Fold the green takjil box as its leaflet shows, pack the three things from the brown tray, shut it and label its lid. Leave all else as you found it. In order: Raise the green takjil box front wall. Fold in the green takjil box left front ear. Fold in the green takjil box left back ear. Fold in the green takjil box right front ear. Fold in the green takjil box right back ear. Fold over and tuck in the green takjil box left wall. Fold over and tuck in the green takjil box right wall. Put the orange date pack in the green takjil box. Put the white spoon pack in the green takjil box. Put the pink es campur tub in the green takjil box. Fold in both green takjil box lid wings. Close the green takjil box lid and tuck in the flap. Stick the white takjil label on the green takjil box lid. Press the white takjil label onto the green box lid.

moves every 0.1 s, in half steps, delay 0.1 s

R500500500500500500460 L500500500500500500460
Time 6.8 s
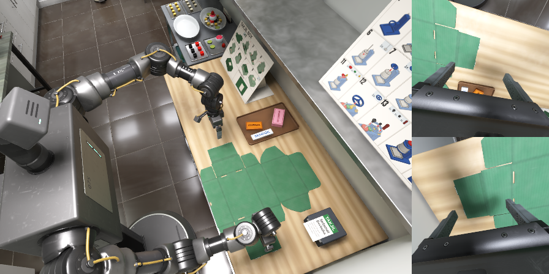C557 R532775303500600500467500594110e459731278 L489756425500600500467500594110e438662447

R500500500500500500460 L494486483500508500460
R500500500500500500460 L486462456501518497460
R499500498500500500460 L478442431503528496500e509448496
R499498498500500500460 L475432419505534496460e520430486
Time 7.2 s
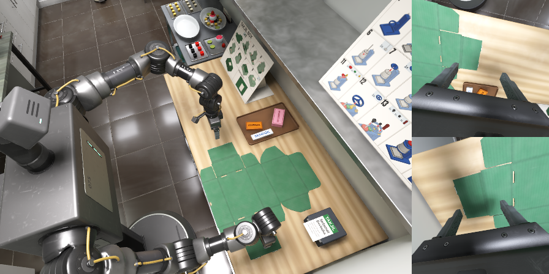C557 R532775303500600500467500594072e459731278 L487749417502600501478500597081e439658447

R499500498500500500460 L473428413505538497460e525422477
R499500498500500500460 L473428413505540497460e527426468
R500500500500500500460 L474428415504540498460e527420459
R500500500500500500471 L474432415504542500463e529422449
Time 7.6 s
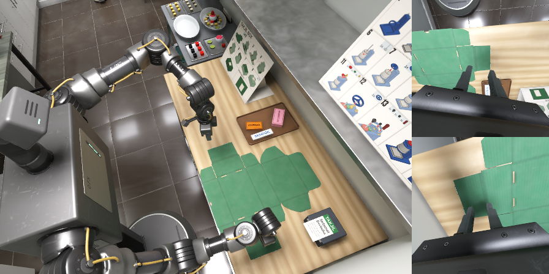C557 R532775302500600500467500594014e459730278 L481735400505600504505496600023e444642441

L474430415506544499500e527416441
L474428415506544499500e524414434
L473430413506542499500e521422431
L473432413506542499500
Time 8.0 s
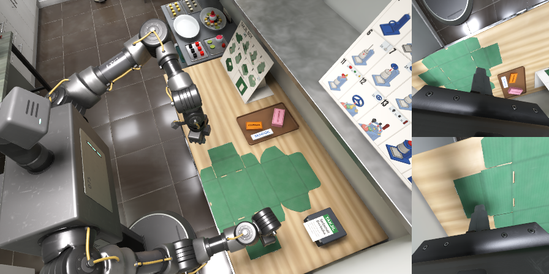C557 R532775302500600500467500594000e459731278 L476721383508600506534491593000e449625428

L473440409508542498500e519440423
L471450405508542498500e515430405
L469472400506540499500e516444393
L468496398507536501500
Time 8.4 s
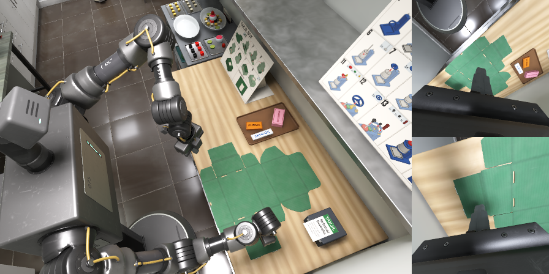C557 R532775303500600500467500594000e459731278 L470711364511599509560486579000e452612409

L471514405507534501500
L475522419507532501500
L484520448504524500500
hold
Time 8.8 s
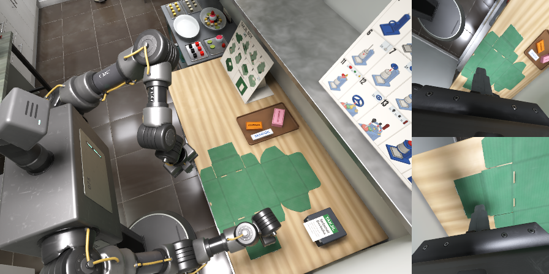C557 R532775302500600500467500594000e459731278 L465714347513598512575482563000e456614391

L498502496
hold
hold
hold
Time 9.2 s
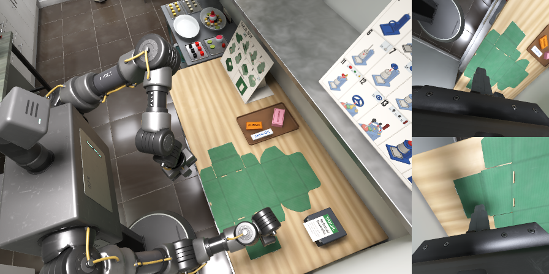C557 R532775303500600500467500594000e459731278 L465714347513598511576482562000e456614390

B500500504
B500500512
B500500521
B500500528
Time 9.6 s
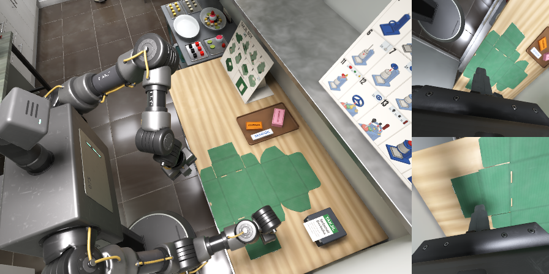C557 R532775307500600500464500593000e460731281 L464714349513598512574482565000e454614393

R498500505 B500500535
L499500503 B500500542
L498500501 B500500549
B500500555
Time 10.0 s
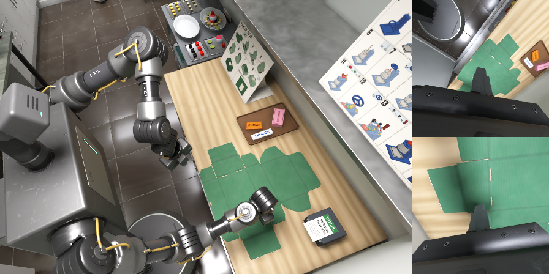C557 R532775327500600500453500588000e464731292 L459714361511598513566482573000e444614403

R499498503 B500500561
B500500566
B500500571
B500500574
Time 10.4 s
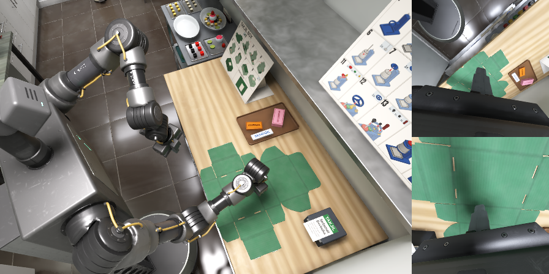C557 R526775359500600500436500577000e467731310 L448714377509598515550483585000e425614415

L498498501 B500500577
B500500579
B500500581
B500500582
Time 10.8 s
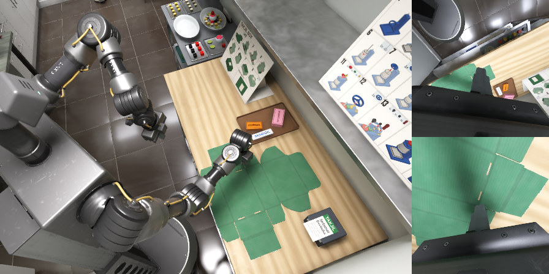C557 R512775394500600500420500560000e466731332 L432714393505598517528483594000e400614424

B500500583
B500500582
L499500498 B500500582
B500500579
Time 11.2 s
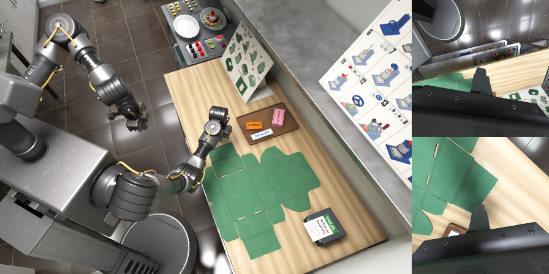C557 R488775426500600500407500538000e459731355 L410714405500598517504483598000e372614427

B500500576
B500500574
B500500568
B500500564
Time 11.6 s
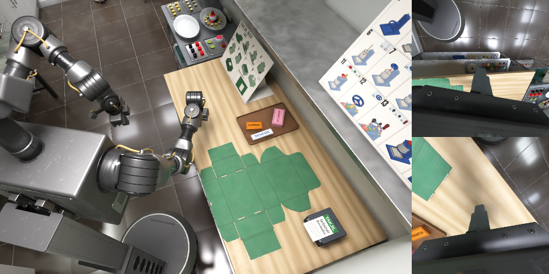C557 R461775449500600500401500516000e448731373 L390714410497598517481483597000e347614424

B500500557
L502500499 B500500552
B500500546
R502500499 B500500539
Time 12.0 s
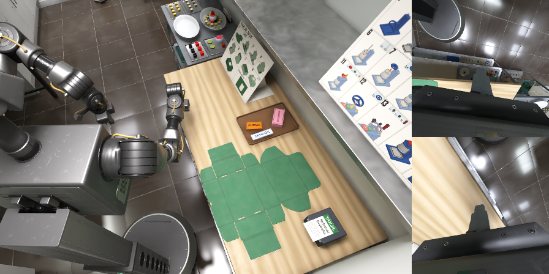C557 R438775461500600500400500500000e438731384 L374714412494598516466483592000e330614418

B500500532
R504500498 L502500499 B500500524
B500500516
R504500498 L504500500 B500500509
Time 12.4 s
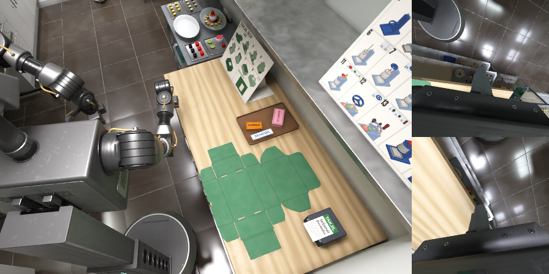C557 R427775465500600500400500492000e432731388 L367714411493598516459483590000e323614415

B503500501
B511500492
B523500482
B534499473
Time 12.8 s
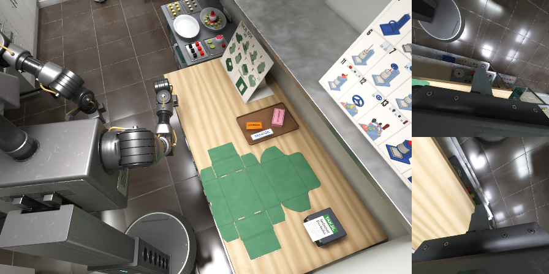C557 R429774468500600501400500494000e433731392 L369714415493598517461482590000e324614421

R502506510 B545499465
R503506507 B553498460
B558498457
B562497455
